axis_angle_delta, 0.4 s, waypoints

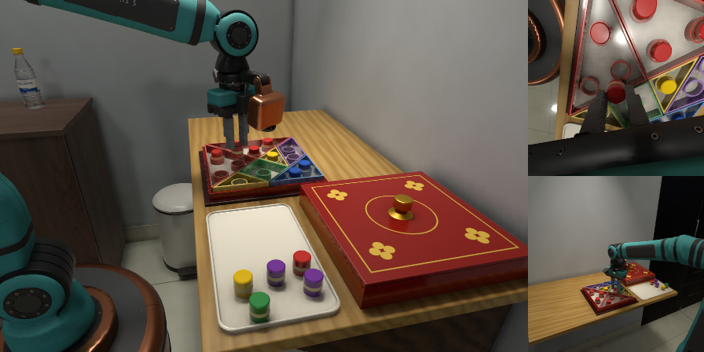R 505 121 87, 0 -1 -100, 80 60 0, 26. Camera 499 -579 366, 8 88 -46, 100 -10 0

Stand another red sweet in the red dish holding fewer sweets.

position: 0.1 2.0 -0.5; rotation: 0.98 0.19 -0.09 0.6; gripper: 2.3
